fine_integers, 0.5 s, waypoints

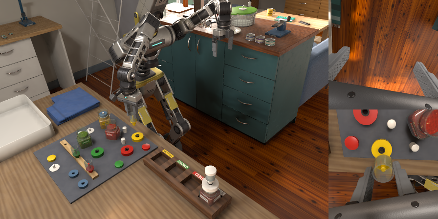R 379 -392 159, 0 0 -100, -96 -28 1, 33. L 475 141 331, 0 0 -100, 0 100 0, 110. Base. Camera 1327 -933 894, -66 51 -56, 65 76 -8
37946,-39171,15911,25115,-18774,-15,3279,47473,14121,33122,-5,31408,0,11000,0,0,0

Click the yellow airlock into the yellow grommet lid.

38346,-38534,10866,25146,-18798,22,2371,47483,14092,33147,-6,31412,-4,11000,23,0,1
